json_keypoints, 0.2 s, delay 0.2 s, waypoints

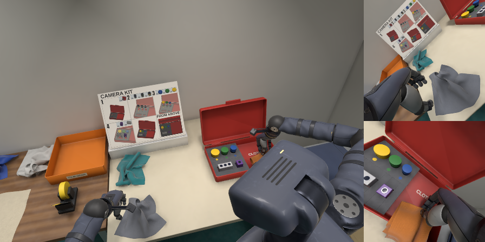R 514 -377 73, -34 7 -94, 92 -18 -35, 0, tips 16 48 121, 17 62 126, 4 56 125, -12 52 121, -27 54 109. L 479 335 132, 3 -1 -100, -93 37 -3, 45, tips 15 -17 124, 21 -77 126, 4 -77 125, -13 -78 122, -28 -80 110. Base. Camera -77 249 977, 72 -26 -64, -39 -92 -7
{"right": {"points": [554.3, -384.8, 185.7, 504.4, -374.9, 76.5, 522.8, -378.6, 69.6], "thumb": [15.7, 48.0, 120.9], "index": [16.7, 61.6, 126.1], "middle": [4.0, 56.0, 124.6], "ring": [-12.3, 51.8, 121.5], "little": [-27.2, 53.5, 109.2]}, "left": {"points": [475.3, 335.4, 252.1, 448.4, 346.6, 131.2, 508.7, 322.9, 133.0], "thumb": [15.1, -17.0, 124.2], "index": [21.0, -76.6, 125.7], "middle": [4.0, -77.1, 125.2], "ring": [-12.7, -77.9, 121.7], "little": [-27.6, -79.9, 109.6]}, "base": [0.0, 0.0, 0.000]}

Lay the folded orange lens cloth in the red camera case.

{"right": {"points": [579.4, -391.0, 177.2, 533.9, -382.0, 66.1, 552.5, -385.7, 60.0], "thumb": [19.7, 71.1, 107.8], "index": [19.8, 39.1, 117.1], "middle": [4.7, 48.5, 120.8], "ring": [-12.3, 51.7, 121.5], "little": [-28.0, 54.4, 109.2]}, "left": {"points": [474.4, 335.3, 252.2, 448.0, 346.3, 131.4, 507.4, 322.9, 133.1], "thumb": [15.3, -16.9, 124.2], "index": [20.8, -75.8, 125.1], "middle": [3.8, -76.4, 125.2], "ring": [-12.7, -78.7, 121.6], "little": [-27.5, -79.7, 109.7]}, "base": [-0.1, 0.0, 0.000]}
